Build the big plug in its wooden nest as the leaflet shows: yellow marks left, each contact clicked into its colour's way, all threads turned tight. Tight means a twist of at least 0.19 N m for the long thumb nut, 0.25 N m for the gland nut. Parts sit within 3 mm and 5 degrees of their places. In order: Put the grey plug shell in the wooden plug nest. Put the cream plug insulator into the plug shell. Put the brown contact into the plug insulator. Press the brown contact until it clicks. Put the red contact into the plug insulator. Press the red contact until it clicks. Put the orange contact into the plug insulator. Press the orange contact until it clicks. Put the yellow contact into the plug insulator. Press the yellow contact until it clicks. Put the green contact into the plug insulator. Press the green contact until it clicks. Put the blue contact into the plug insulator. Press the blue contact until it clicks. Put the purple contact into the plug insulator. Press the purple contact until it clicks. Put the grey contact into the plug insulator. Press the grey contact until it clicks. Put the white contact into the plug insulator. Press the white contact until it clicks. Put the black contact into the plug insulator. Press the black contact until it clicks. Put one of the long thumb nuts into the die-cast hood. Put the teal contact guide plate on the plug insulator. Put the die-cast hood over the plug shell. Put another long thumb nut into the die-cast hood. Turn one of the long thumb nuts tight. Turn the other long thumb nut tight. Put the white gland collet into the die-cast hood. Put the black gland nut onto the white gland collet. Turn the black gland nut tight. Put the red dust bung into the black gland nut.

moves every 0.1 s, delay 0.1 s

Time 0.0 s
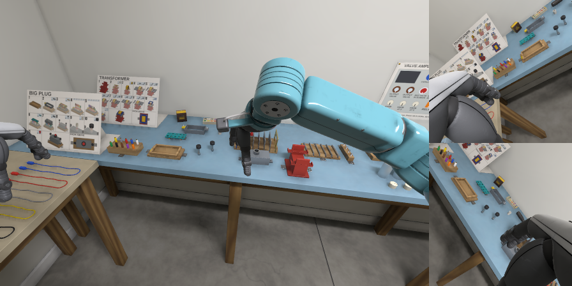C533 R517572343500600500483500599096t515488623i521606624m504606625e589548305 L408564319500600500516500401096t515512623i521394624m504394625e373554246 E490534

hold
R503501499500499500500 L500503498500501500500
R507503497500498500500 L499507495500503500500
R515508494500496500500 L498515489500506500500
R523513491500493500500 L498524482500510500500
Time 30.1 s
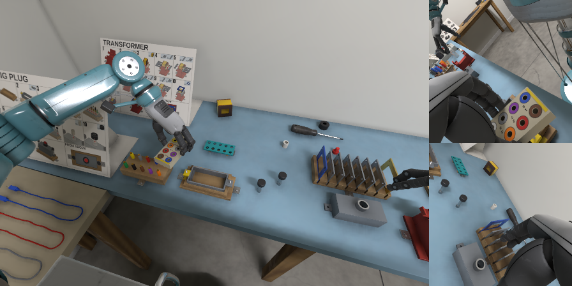C548 R604594287501600500474500597096t515488623i521606624m504606625e633536197 L476602336502600498419503559046t517486624i521424625m504424625e407562306 E515548

L525505494499533500500t500479496m501507498
L525506494499533500500
L524507494500532500500
L521508494500532500500e542492512
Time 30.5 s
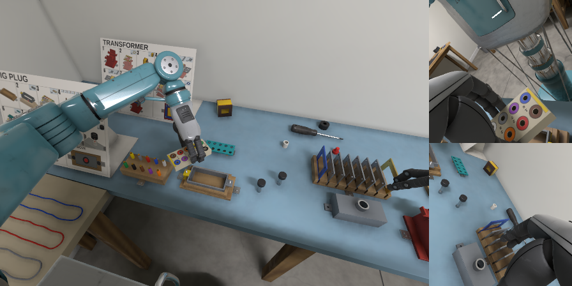C548 R604594287501600500474500597096t515488623i521606624m504606625e633536197 L486605333501600496457504590046t516486624i521425625m505424625e427563313 E515548

L519509495500532499500e539485511
L516511496500528499500e534483509
L513514497500524500500e530487506
L510519498500519500500e527496502
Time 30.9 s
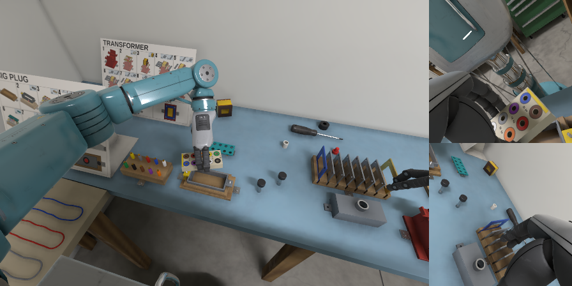C548 R604594288501600500474500597096t515488623i521606624m504606625e633536197 L493610332500600495498505600046t516486624i521425625m505424625e442557317 E515548

L508524498500516500500
L505527498500514500500
L502528499500513500500
L501523500500510500500
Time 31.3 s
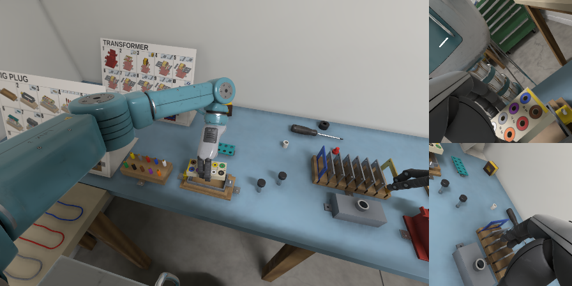C548 R604594288501600500474500597096t515488623i521606624m504606625e633536197 L496621331499600495520505598046t516486624i521425625m505424625e452560315 E515548

L500516500500507500500
L500507500500504500500
hold
hold
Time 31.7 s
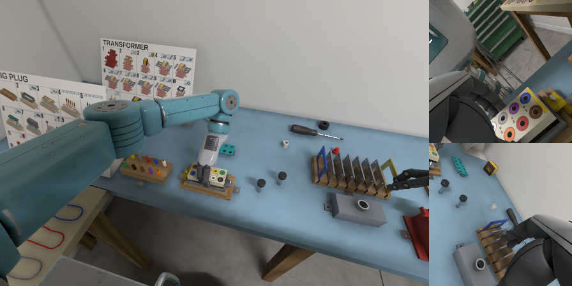C548 R604594288501600500474500597096t515488623i521606624m504606625e633536197 L496626331498600495527506596046t516486624i521425625m505424625e455562314 E515548

hold
L500500501499500499500
L500501501495500498500
L500502501494500498500t499479496
L500504501
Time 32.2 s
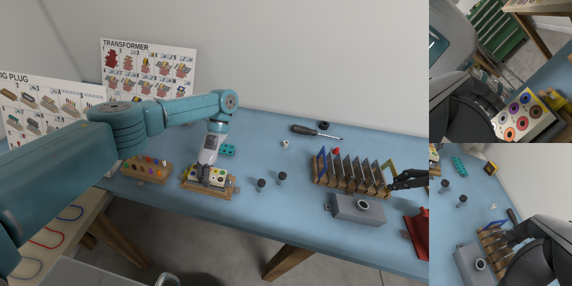C548 R604594288501600500474500597096t515488623i521606624m504606625e633536197 L496626331500599489527510596046t516486624i521425625m505424625e457563313 E515548

L500504500
hold
L499500501
L499500502t502479497
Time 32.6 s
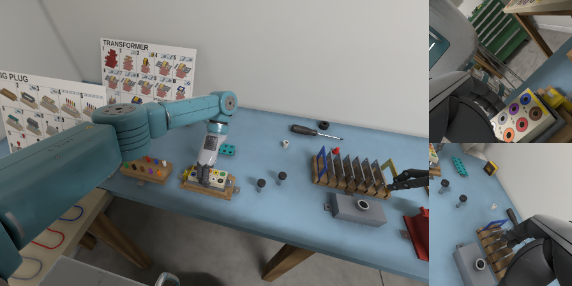C548 R604594288501600500474500597096t515488623i521606624m504606625e633536197 L495627331501599489527511596046t514486624i521425625m505424625e458563313 E515548

L499500502501500500500
L500501500503501501500
L500502499505500501500
L500503498505500501500
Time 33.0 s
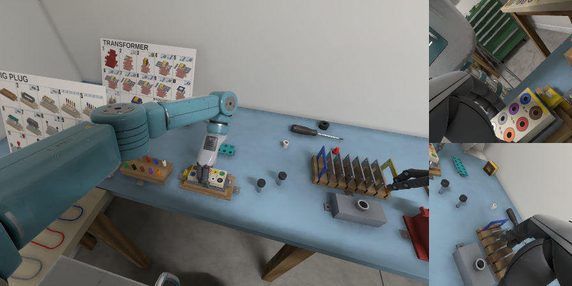C548 R604594288501600500474500597096t515488623i521606624m504606625e633536197 L495628331500600493527507596046t515486624i521425625m505424624e456563313 E515548

L500502498504500501500
L501502499
L501501499
L501502499
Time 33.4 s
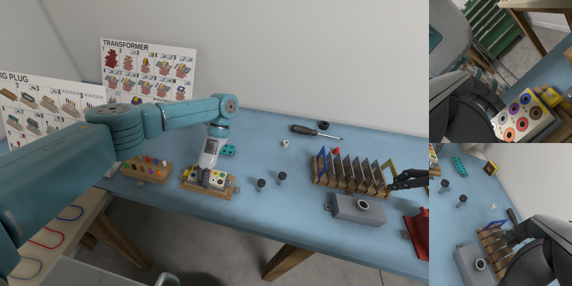C548 R604594288501600500474500597096t515488623i521606624m504606625e633536197 L496629331499600496527504596046t515486624i521425625m505424624e455564313 E515548

hold
hold
hold
Lt501489499i500507499m500504499
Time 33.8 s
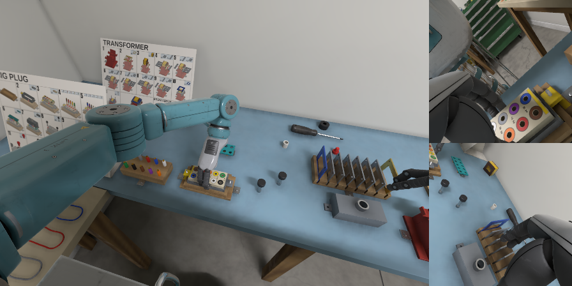C548 R604594288501600500474500597096t515488623i521606624m504606625e633536197 L496629331499600496527504596046t515486624i521425625m505424624e455564313 E515548

Lt501500500i500501500m500501500
Lt500501500i500499500m500499500
Lt500501500i500498500m500498500
Lt500501500i500497500m500497500
Lt500502500i500497500m500497500
Lt500508500i500491500m500492500
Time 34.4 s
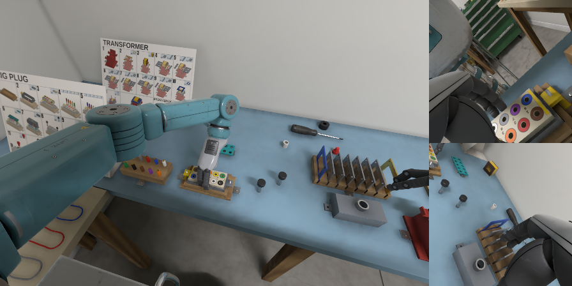C548 R604594288501600500474500597096t515488623i521606624m504606625e633536197 L496629331499600496527504596052t515489625i521422625m505422625e455564313 E515548

Lt500509499i500490500m500491500
Lt500506500
Lt500501500
Lt500498500m500498501
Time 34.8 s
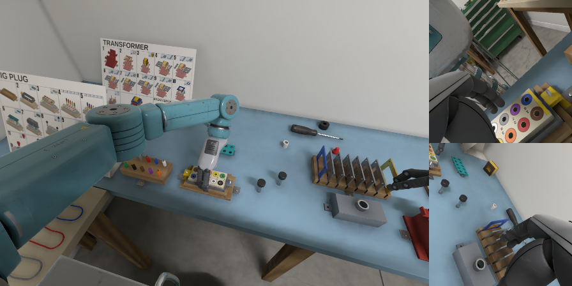C548 R604594288501600500474500597096t515488623i521606624m504606625e633536197 L496629331499600496527504596069t515497624i521412625m505413625e455564313 E515548

hold
L500498500
L499493500
L499484500
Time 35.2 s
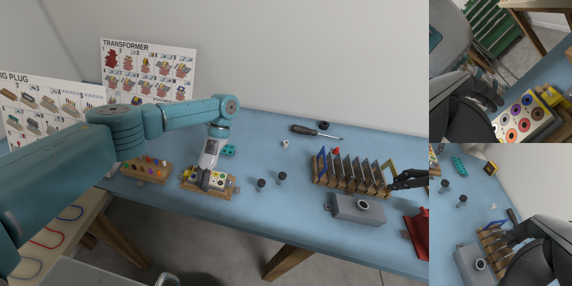C548 R604594288501600500474500597096t515488623i521606624m504606625e633536197 L495628331499600496527504596068t515495624i521412625m505411626e454563314 E515548

L500473500e492481507
L501466501e492475509
L500464501e492473508
L500470499e494477506
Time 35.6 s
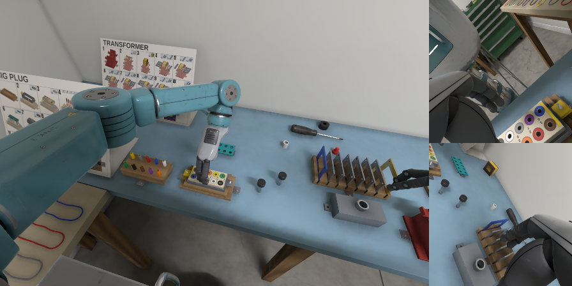C548 R604594288500600500474500597096t515488623i521606624m504606625e633536197 L496615331499600497527504596068t515495624i521412625m505411626e451554317 E515548

L500479500e496483503
L500489500e499491502
Le500496501
hold
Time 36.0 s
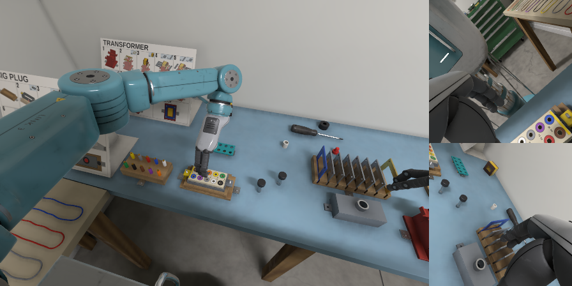C548 R604594288500600500474500597096t515488623i521606624m504606625e633536197 L496609331499600496527504596068t515495624i521412625m505411626e450549318 E515548

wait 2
Lt500501500i500499500m500501500
Lt500504501i499495501m500513496
Lt500511500i497489500m500535480
Lt500515499i495486499m501541462
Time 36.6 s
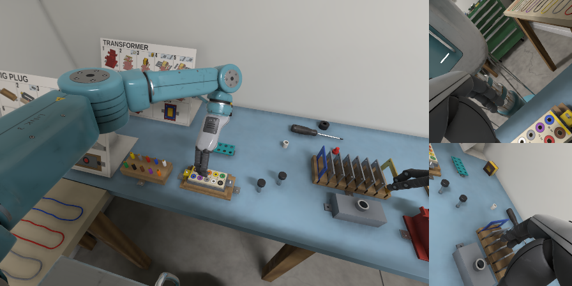C548 R604594288501600500474500597096t515488623i521606624m504606625e633536197 L496609331499600496527504596068t515497625i521408626m505419624e450549318 E515548

Lt500513498i495488498m502530458
hold
hold
Lm500501494
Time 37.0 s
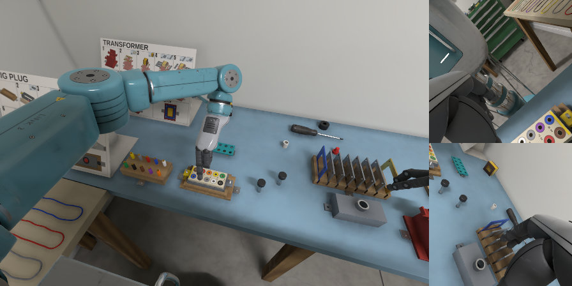C548 R604594288501600500474500597096t515488623i521606624m504606625e633536197 L496609331499600496527504596070t515511623i515396624m506456580e450549318 E515548

Lm500500495
hold
hold
hold
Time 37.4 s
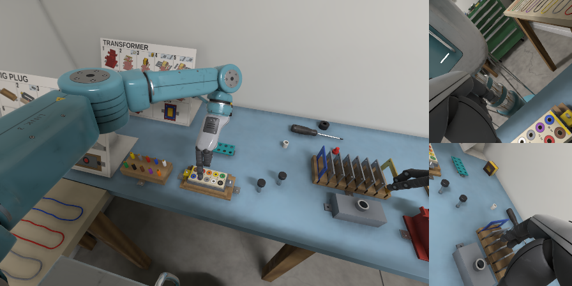C548 R604594288501600500474500597096t515488623i521606624m504606625e633536197 L496609331499600496527504596070t515512623i515396624m506456574e450549318 E515548

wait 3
L497500500500497500500t500496501i500502501
L494500501500492500500t500488501i500508501
L487500502500485500500t500483501i500512501
L482500502500478500500t500485501i500513500
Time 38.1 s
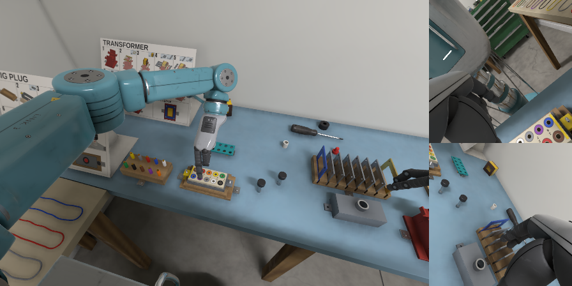C548 R604594288500600500474500597096t515488623i521606624m504606625e633536197 L493609331499600496515504599056t515501624i515404626m506456574e445550318 E515548

L478500503501472500500t500487500i500511500
L475500503501469500500t500487500i500511500e452499495
L474499503500467500500t500488500i500512500e450498491
L474499504500467500500t500489500i500511500e452498488
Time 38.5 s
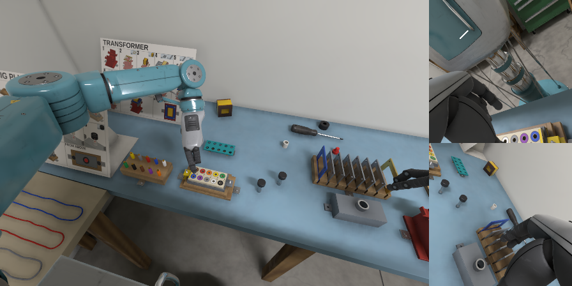C548 R604594288500600500474500597096t515488623i521606624m504606625e633536197 L483609333500600497471503596033t515486624i515419626m506456574e425550316 E515548

L475500504500468500500t500491500i500512500e453499484
L475500503500468500500t500492500i500512500e454498481
L474500503500468500500t500492500i500511500e455497478
L474500504501467500500t500492500i500506500e458496476
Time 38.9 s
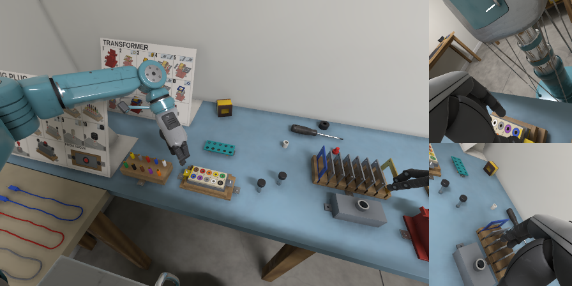C548 R604594287500600500474500597096t515488623i521606624m504606625e633536197 L472609334501600498430502571016t515476624i515433626m506456574e406549308 E515548

L475500504501467500500t500497500i500504500e461495474
L475500503500468500500
L474500503500468500500t500497499i500506499
L474500503500468500500t500498500i500501500
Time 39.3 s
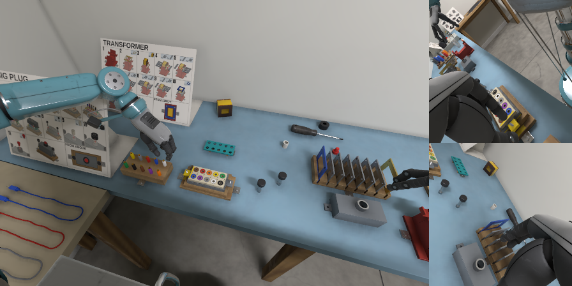C548 R604594288500600500474500597096t515488623i521606624m504606625e633536197 L461609336501600500404501529010t515472624i515437626m506456574e390547297 E515548

L475500503500468501500i500499500
L475500504500467501500
L475500504500467500500
L475500503500468500500
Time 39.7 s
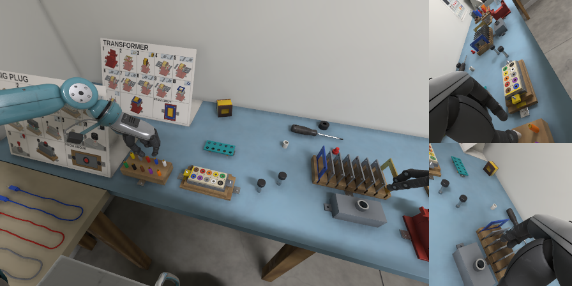C548 R604594288500600500474500597096t515488623i521606624m504606625e633536197 L450609338501600500402501481009t515470624i515437626m506456574e379544284 E515548

L479502502500471500500
L483503502500475500500
L489507502500482501500
L494510501500489501500
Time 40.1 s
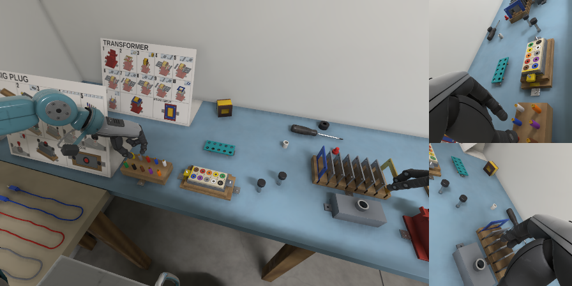C548 R604594288501600500474500597096t515488623i521606624m504606625e633536197 L442610338500600501415500447009t515470624i515436626m506456574e375542277 E515548

L498508500500495500500
hold
hold
hold
L500505501
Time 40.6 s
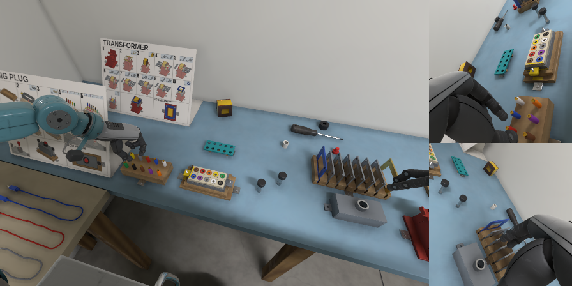C548 R604594288501600500474500597096t515488623i521606624m504606625e633536197 L442612338500600501418500443009t515470624i515436626m506456574e375542276 E515548

L500511502
L500519501499500500500
L500525501
L500527501
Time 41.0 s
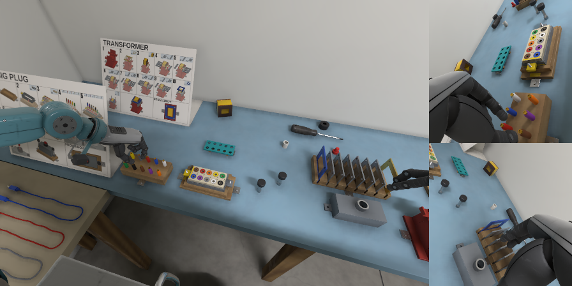C548 R604594288501600500474500597096t515488623i521606624m504606625e633536197 L442620339500600500418500443009t515470624i515436626m506456574e376544279 E515548

L500526500
L500520500e504503507
L500514500
hold
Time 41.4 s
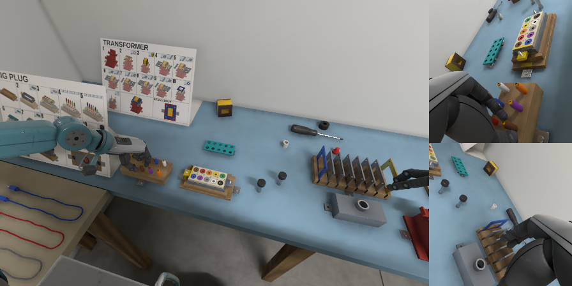C548 R604594287501600500474500597096t515488623i521606624m504606625e633536197 L442628339500600500418500443009t515470624i515436626m506456574e378546281 E515548

L500503500
hold
L500500500
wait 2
Lt500495500i500505500
hold
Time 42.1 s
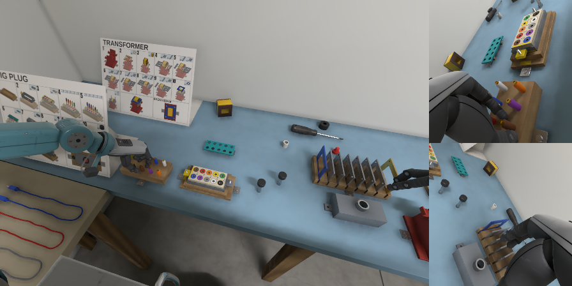C548 R604594287501600500474500597096t515488623i521606624m504606625e633536197 L442629339500600500418500443008t515469624i515437626m506456574e378546282 E515548

Lt500495500i501506500
Lt500495500i501506500
Lt500495500i501506500
Lt500498499i500503499
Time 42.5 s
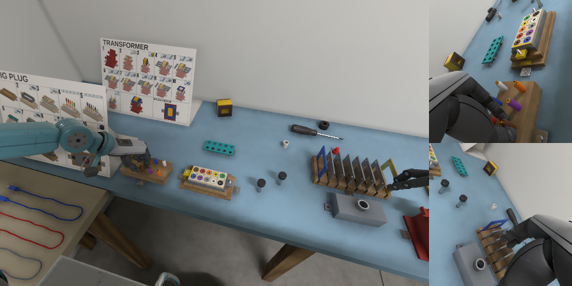C548 R604594287501600500474500597096t515488623i521606624m504606625e633536197 L442629339500600500418500443001t515465625i516442626m506456574e378546282 E515548

Lt501495498i501505497m500500497
hold
L500497500t500492498i501508498m500500497
L500491500m500500497
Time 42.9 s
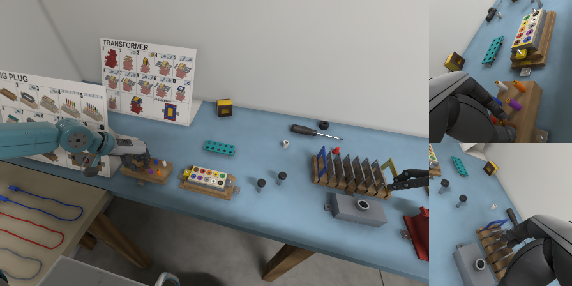C548 R604594287501600500474500597096t515488623i521606624m504606625e633536197 L442629339500600500418500443000t515465624i516443625m506456571e378546281 E515548

L500481500
L500471500t501493498m500500497
L501462500
L504454500
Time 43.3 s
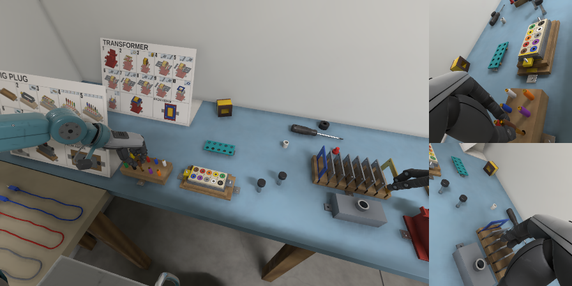C548 R604594287501600500474500597096t515488623i521606624m504606625e633536197 L442617339500600500418500443000t515465625i516443626m506456568e376543278 E515548

L516460499m500500498
L535477499
L549491499
L554498499
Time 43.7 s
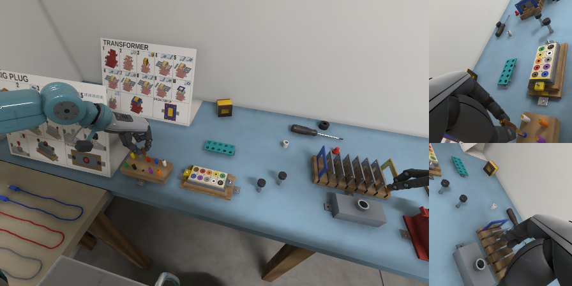C548 R604594287501600500474500597096t515488623i521606624m504606625e633536197 L455606339500600500418500443000t515465625i516443626m506456566e379542283 E515548

L555500498e526507535
L555500498e531506536
L550501498e531507532
L543505499e529509526
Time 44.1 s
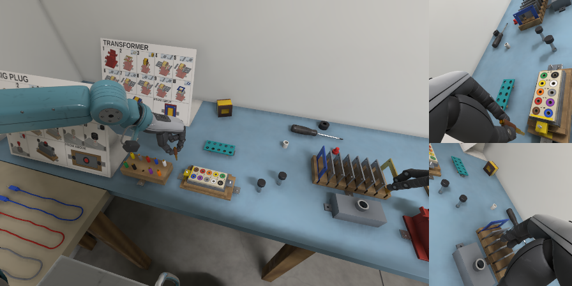C548 R604594288501600500474500597096t515488623i521606624m504606625e633536197 L478606338500600500418499443000t515465625i516443626m506456566e391545298 E515548

L530512499e523509518
L515521499
L504524499
L500520500
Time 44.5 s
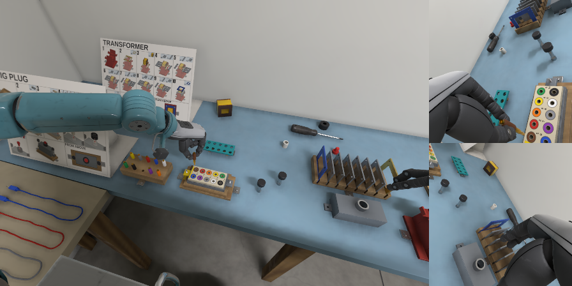C548 R604594288501600500474500597096t515488623i521606624m504606625e633536197 L486613338500600500418500443000t515465625i516443626m506456566e398550303 E515548

L499513500
hold
hold
hold
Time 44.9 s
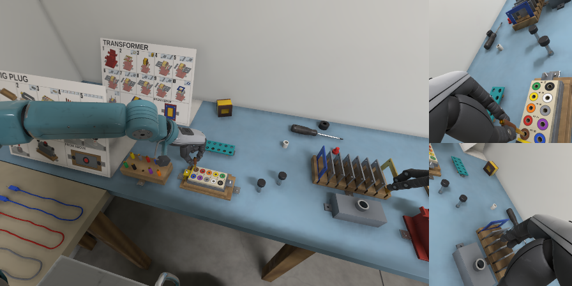C548 R604594288501600500474500597096t515488623i521606624m504606625e633536197 L486617338500600500418500443000t515465625i516443626m506456566e398551303 E515548

L501503501
L501506502
L501508502
L501509501
L500512500
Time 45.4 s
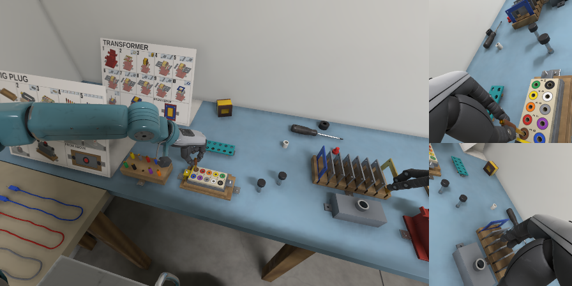C548 R604594288501600500474500597096t515488623i521606624m504606625e633536197 L486619338500600500418500443000t515465625i516443626m506456566e399553303 E515548

L499515500
L500514500
L500511500
L500506500
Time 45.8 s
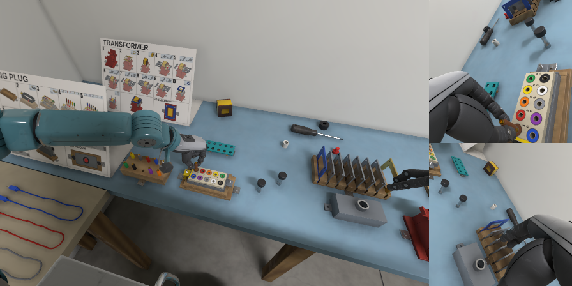C548 R604594288501600500474500597096t515488623i521606624m504606625e633536197 L486625338500600500418500443000t515465625i516443626m506456566e400556303 E515548

hold
hold
Lt501496499i501503499
Lt501500500i500501500
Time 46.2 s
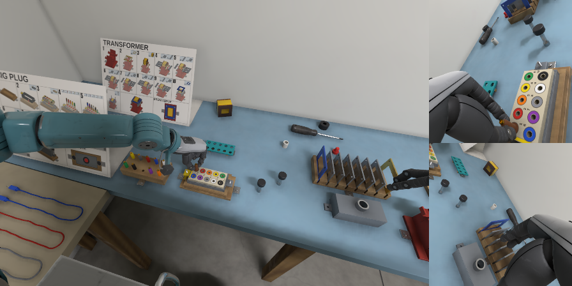C548 R604594288501600500474500597096t515488623i521606624m504606625e633536197 L486626338500600500418500443000t515465625i516444626m506456566e400556303 E515548

Lt500501500i500499500
Lt500502500i500498500
Lt500502500i500498500
Lt500503500i499497500
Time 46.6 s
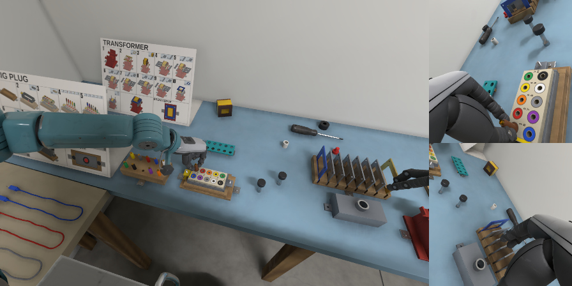C548 R604594288501600500474500597096t515488623i521606624m504606625e633536197 L486626338500600500418500443003t515467625i516442626m506456566e400556303 E515548

Lt500505500i499493500m500500502
Lt500503499i499495499m500502504
hold
Lm500501504
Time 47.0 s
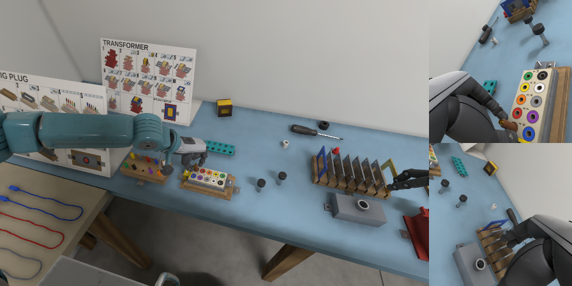C548 R604594288501600500474500597096t515488623i521606624m504606625e633536197 L486626338500600500418500443009t515471624i515437626m506457569e400556303 E515548

hold
Lm500500502
L500496500t500500501m500499502
L500491500
L497486498
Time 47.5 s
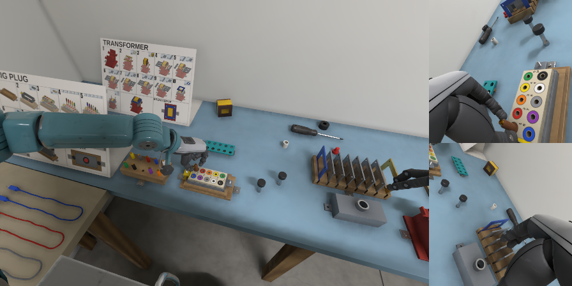C548 R604594288501600500474500597096t515488623i521606624m504606625e633536197 L486625338500600500418500443009t515471624i515436625m507457573e400555303 E515548

L491483494m500499501
L488488492
L490500492
L494508495500500500500
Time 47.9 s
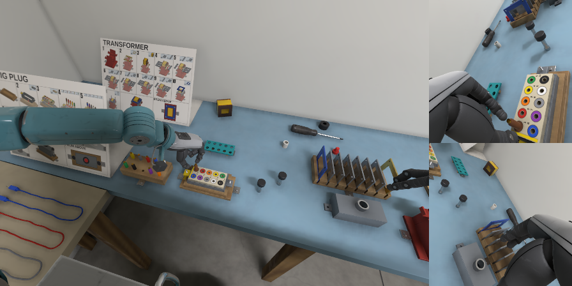C548 R604594288501600500474500597096t515488623i521606624m504606625e633536197 L483620336500600500418500443009t515471625i515436625m507456574e395553300 E515548

L496512497
L497513498
L497513498
Li500501501
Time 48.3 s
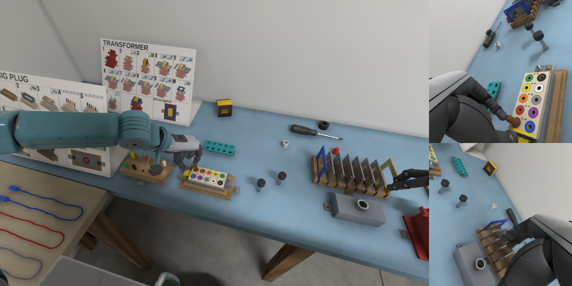C548 R604594288501600500474500597096t515488623i521606624m504606625e633536197 L482620336502600502418503443009t515471625i515436625m507456574e395554300 E515548

hold
hold
L498504499
L499497500
L499492502
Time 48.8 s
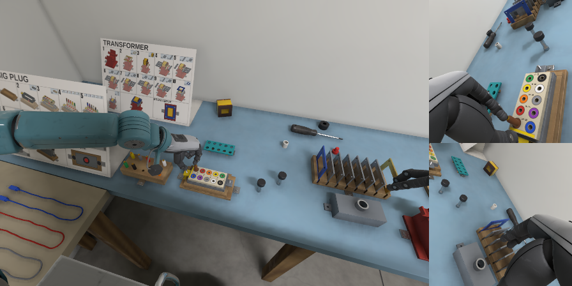C548 R604594288500600500474500597096t515488623i521606624m504606625e633536197 L482620335501600501418501443010t515471625i515435626m507456574e395553300 E515548

L496489503
L482493506
L469499511e483488487
L458502515e480487483
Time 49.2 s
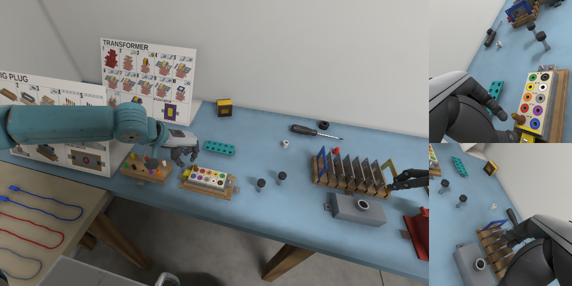C548 R604594288500600500474500597096t515488623i521606624m504606625e633536197 L477617337500600500418500443009t515471625i515437626m507456574e390549297 E515548

L452503516
L450503516
L452503517
L458506515
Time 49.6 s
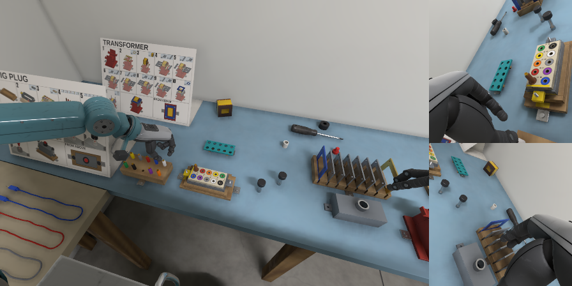C548 R604594288500600500474500597096t515488623i521606624m504606625e633536197 L457618344500600500418500443009t515471625i515437626m507456574e383546288 E515548

L466510512
L479518507
L491523503
L498522500
